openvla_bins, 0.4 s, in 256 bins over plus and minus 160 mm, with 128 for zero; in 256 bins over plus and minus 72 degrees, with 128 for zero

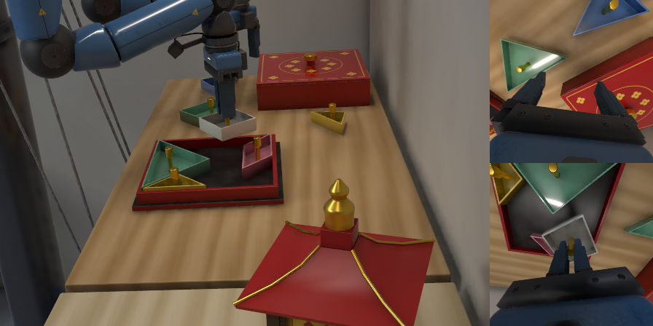R -37 -107 1362, 7 91 41, -33 -37 87, 15. L -12 -265 1713, 6 91 40, 69 -33 64, 94. Base. Camera 573, -7 -91 -40

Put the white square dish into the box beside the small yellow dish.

106 166 69 127 117 124 1 128 128 128 128 128 128 255 128 128 128
